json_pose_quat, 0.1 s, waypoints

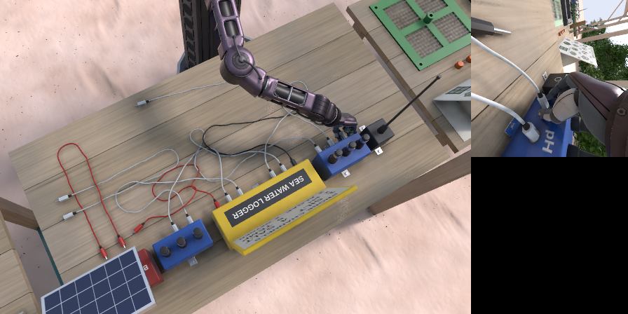R 673 -146 46, 54 -14 -83, 25 97 0, 13, tips 13 22 105, 13 57 105, 5 37 60, -8 35 54, -18 32 48. Base. Camera 707 -779 1231, -18 26 -95, 70 71 6
{"arm": {"position": [0.673, -0.146, 0.046], "rotation": [0.290, 0.122, 0.948, -0.038], "gripper": 0.013, "thumb": [0.013, 0.022, 0.105], "index": [0.013, 0.057, 0.105], "middle": [0.005, 0.037, 0.060], "ring": [-0.008, 0.035, 0.054], "little": [-0.018, 0.032, 0.048]}, "base": [0.000, 0.000, 0.000]}

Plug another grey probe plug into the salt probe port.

{"arm": {"position": [0.673, -0.147, 0.046], "rotation": [0.295, 0.125, 0.946, -0.041], "thumb": [0.014, 0.022, 0.104], "index": [0.014, 0.057, 0.106], "middle": [0.005, 0.037, 0.061], "little": [-0.017, 0.032, 0.049]}, "base": [0.000, 0.000, -0.001]}
